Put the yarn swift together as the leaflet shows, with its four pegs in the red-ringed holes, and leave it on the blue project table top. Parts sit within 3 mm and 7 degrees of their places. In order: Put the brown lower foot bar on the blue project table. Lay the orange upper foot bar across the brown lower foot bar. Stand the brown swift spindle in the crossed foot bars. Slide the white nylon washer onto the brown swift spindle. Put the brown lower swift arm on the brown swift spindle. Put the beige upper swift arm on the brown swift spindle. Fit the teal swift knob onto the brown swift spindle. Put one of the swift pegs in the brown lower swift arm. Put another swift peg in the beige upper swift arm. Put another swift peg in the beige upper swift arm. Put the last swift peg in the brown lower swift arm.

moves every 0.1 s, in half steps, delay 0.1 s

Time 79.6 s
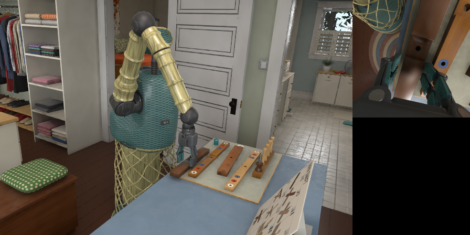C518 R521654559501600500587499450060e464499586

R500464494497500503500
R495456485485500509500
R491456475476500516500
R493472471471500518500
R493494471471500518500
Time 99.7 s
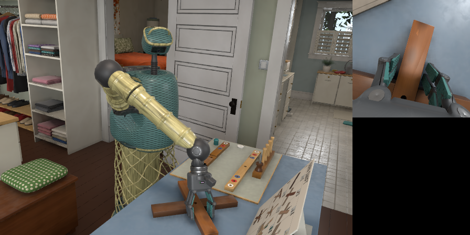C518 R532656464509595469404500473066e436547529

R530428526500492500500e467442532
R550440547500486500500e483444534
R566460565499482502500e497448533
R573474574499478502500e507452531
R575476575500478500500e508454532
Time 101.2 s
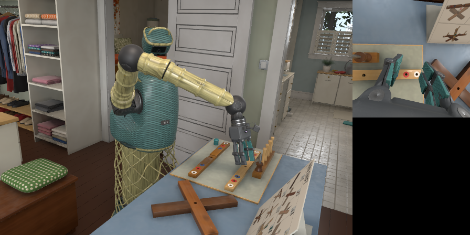C518 R584626521525594477432500427052e462534543

R575478575500478500500e528474531
R575482575501478498500e530476532
R568506570501480498500e531484528
R560532560501484498500e534490523
R542558539501488498500e524496515
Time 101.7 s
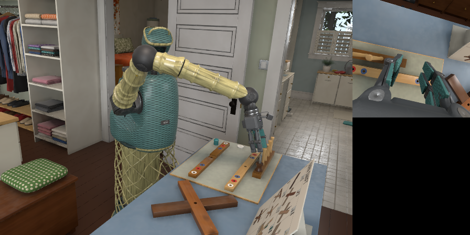C518 R603623542529594482448500415052e476536547

R522572520500492500500e513498510
R510566506e503494508
R504550502
R503528499501500498500
hold
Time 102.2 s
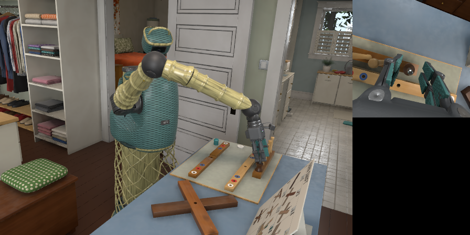C518 R608638547530594483452500412052e482541547

R502504496
hold
hold
R501522498
R501542498
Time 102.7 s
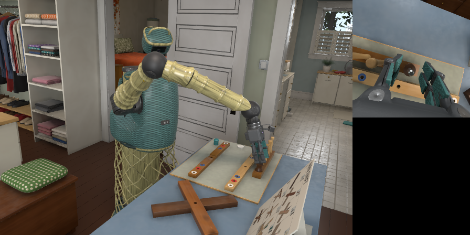C518 R608640547531594483452500412052e482541547

R503552499e496490505
R503548499
R503532499
R502516501
hold
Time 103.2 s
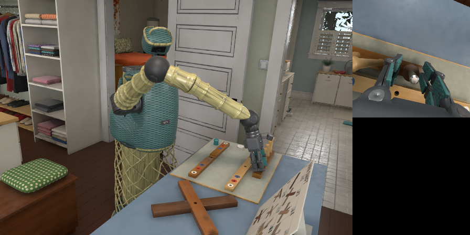C518 R608649547531594483452500412052e485545546

R501504498
R502504496500500500460
R503504497500500500460
R503502499500500500460
R503502499500500500464
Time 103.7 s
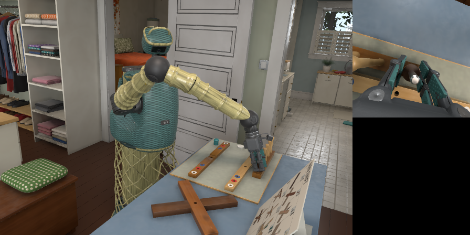C518 R607649547531594483452500412031e485545546

hold
R503504497
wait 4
R503486499
R503464497
R500442496e463450515
